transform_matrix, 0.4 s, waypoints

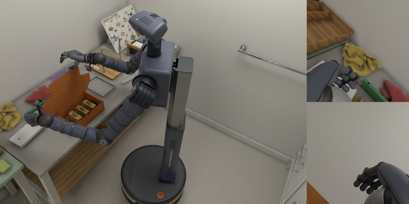R 592 -97 350, 71 0 -70, 70 -1 71, 44, tips 15 17 125, 21 76 126, 4 77 125, -13 77 122, -28 79 110. L 706 168 181, 28 -84 -46, -89 -40 20, 44, tips 15 -18 125, 21 -76 126, 4 -76 125, -12 -77 122, -27 -79 109. Base. Camera -74 1093 1312, 7 -71 -70, -99 -14 4
right matrix: 0.007 0.702 0.712 0.592 1.000 -0.009 -0.001 -0.097 0.006 0.712 -0.702 0.350; gripper: 0.044; thumb: 0.015 0.017 0.125; index: 0.021 0.076 0.126; middle: 0.004 0.077 0.125; ring: -0.013 0.077 0.122; little: -0.028 0.079 0.110
left matrix: 0.356 -0.892 0.279 0.706 -0.350 -0.404 -0.845 0.168 0.867 0.203 -0.456 0.181; gripper: 0.044; thumb: 0.015 -0.018 0.125; index: 0.021 -0.076 0.126; middle: 0.004 -0.076 0.125; ring: -0.012 -0.077 0.122; little: -0.027 -0.079 0.109
base: 0.000 0.000 0.000

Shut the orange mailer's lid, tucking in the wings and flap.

right matrix: 0.005 0.584 0.812 0.554 1.000 -0.015 0.005 -0.082 0.015 0.812 -0.584 0.329; index: 0.021 0.077 0.126; little: -0.028 0.080 0.109
left matrix: 0.356 -0.892 0.280 0.706 -0.350 -0.404 -0.845 0.168 0.867 0.203 -0.456 0.182; gripper: 0.043; thumb: 0.015 -0.017 0.125
